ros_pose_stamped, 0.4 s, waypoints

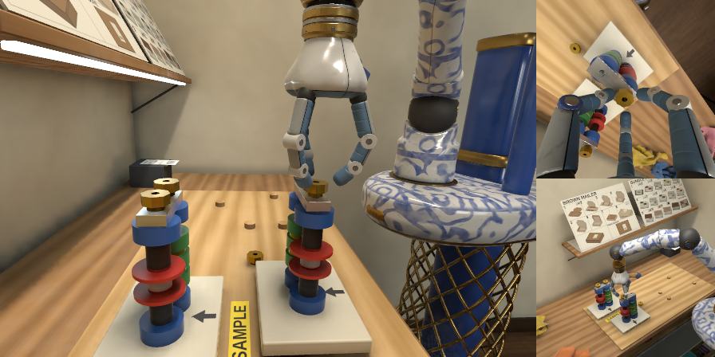R 522 271 215, 0 0 -100, 0 100 0, 37, tips 0 -26 146, 23 13 146, -24 14 147. Base. Camera 713 600 300, -35 -91 -25, -94 35 4
pose: {position: {x: 0.5220, y: 0.2706, z: 0.2152}, orientation: {x: 0.002, y: 1.000, z: -0.002, w: 0.000}}
gripper: {position: 0.0373}
thumb: {thumb_x: 0.0000, thumb_y: -0.0262, thumb_z: 0.1462}
index: {index_x: 0.0229, index_y: 0.0130, index_z: 0.1462}
middle: {middle_x: -0.0237, middle_y: 0.0139, middle_z: 0.1469}
base: {forward: 0.0000, left: 0.0000, turn_left: 0.000}

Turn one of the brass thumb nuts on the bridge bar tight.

pose: {position: {x: 0.5222, y: 0.2704, z: 0.2146}, orientation: {x: -0.431, y: 0.903, z: -0.001, w: 0.001}}
gripper: {position: 0.0374}
thumb: {thumb_x: 0.0000, thumb_y: -0.0263, thumb_z: 0.1462}
index: {index_x: 0.0221, index_y: 0.0128, index_z: 0.1463}
middle: {middle_x: -0.0236, middle_y: 0.0139, middle_z: 0.1469}
base: {forward: 0.0000, left: 0.0002, turn_left: 0.000}
